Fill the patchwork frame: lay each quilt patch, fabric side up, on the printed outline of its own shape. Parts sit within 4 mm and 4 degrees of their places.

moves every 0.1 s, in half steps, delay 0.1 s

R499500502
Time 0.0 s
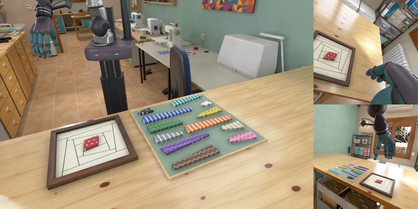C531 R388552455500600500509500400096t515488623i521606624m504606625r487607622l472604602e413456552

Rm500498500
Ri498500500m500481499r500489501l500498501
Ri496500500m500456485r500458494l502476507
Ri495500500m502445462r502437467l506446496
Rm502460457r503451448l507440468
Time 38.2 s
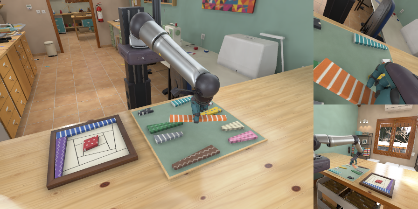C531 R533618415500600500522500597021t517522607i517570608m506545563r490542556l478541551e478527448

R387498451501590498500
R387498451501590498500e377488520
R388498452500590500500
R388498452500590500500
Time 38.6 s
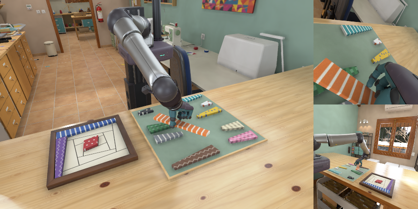C531 R514618406500600500569500572021t517522607i517570608m506545563r490543556l478541551e457524451

R388498452500590500500
R388498452500590500500
R390498453498590499500
R388498452498590499500
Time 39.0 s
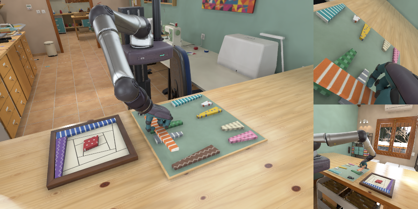C531 R495618397500600501596500526021t517522607i517570608m506545563r490543556l478541551e441520458

R390498453498590499500
R390500453500590500500
R390498453499590502500
R391498452499590502500
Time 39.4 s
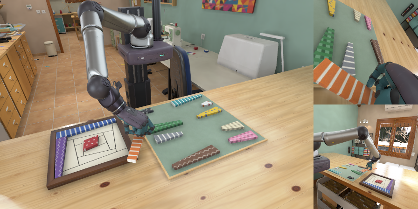C531 R476618389501600500596499473021t517522607i517570608m506545563r490543556l478541551e432517465

R390498453497590501500
R391498452497590501500
R395500454497588501500
R411512462499574502500
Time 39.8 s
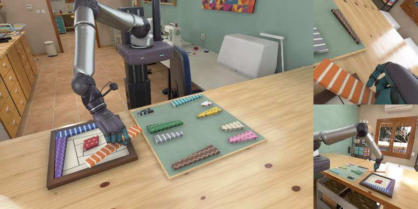C531 R457618380500600500569500427021t517522607i517570608m506545563r490543556l478541551e429513468

R432520472499556502500
R460520485499532502500
hold
hold
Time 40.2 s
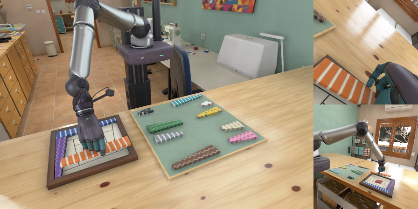C531 R446621375500600500543500410021t517522607i517570608m506545563r490543556l478541551e431513467

hold
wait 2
R503498502
R505498503t500504499i500493497
R505496503
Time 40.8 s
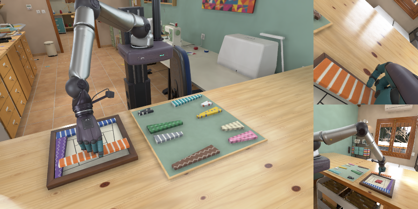C531 R446621375500600499543500409021t517522607i517570608m506545563r490543556l478541551e431513467

R505496503
hold
hold
hold
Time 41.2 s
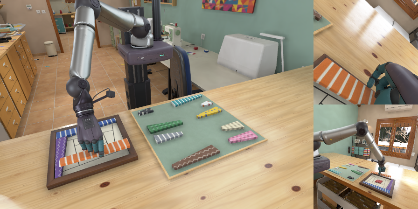C531 R447621375500600499543500410021t517522607i517570608m506545563r490543556l478541551e431513467

R497508501
R494516499
R491524495
R491524495
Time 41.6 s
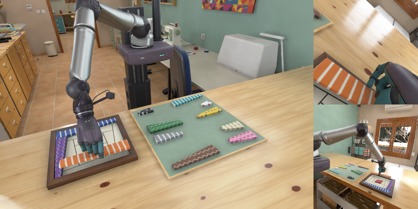C531 R446623374500600499542500409021t517522607i517570608m506545563r490543556l478541551e431515466

R495520497
R498514499
R502514504
R505516503500498500500
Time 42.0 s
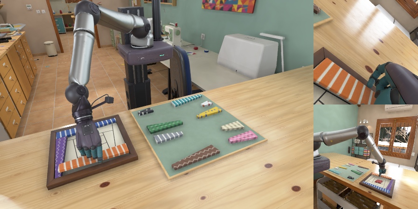C531 R445627373500600500543500410021t517522607i517570608m506545563r490543556l478541551e430518465

R505512503
R505508503
R505506503501500498500
R502506504501500494500
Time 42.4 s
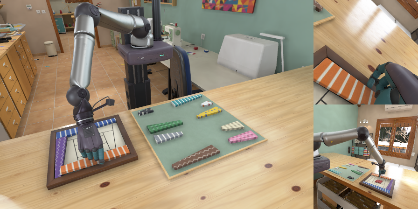C531 R446629374500600500543500410021t517522607i517570608m506545563r490543556l478541551e430520465

R500504500502500492500
R501504498
R502504497502502497500
hold
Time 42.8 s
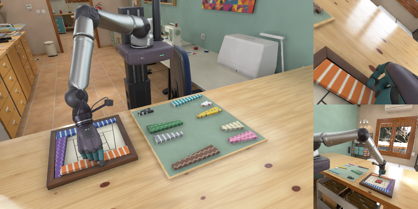C531 R446629373504600501543500410021t517522607i517570608m506545563r490543556l478541551e430522464

hold
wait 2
R501492503
R501482503
R501470503
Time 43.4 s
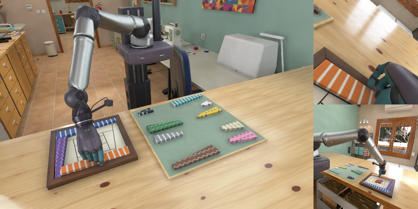C531 R446629373504600502543500410021t517521607i517570607m506545563r490543556l478541551e430522464

R501466503
R501474503
R501486503
hold
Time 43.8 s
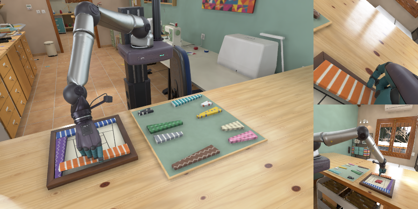C531 R446625373504600501543500410021t517521607i517570607m506545563r490543556l478541551e430518465

hold
hold
R501502506506498487500
R502504508510498476500
